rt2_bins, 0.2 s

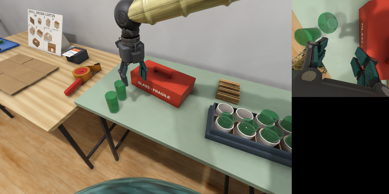R 570 195 145, -1 -1 -100, 68 -73 0, 71. Base. Camera 129 22 497, 69 19 -70, 26 -96 0

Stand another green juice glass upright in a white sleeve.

0 130 160 126 129 128 118 94 128 128 128
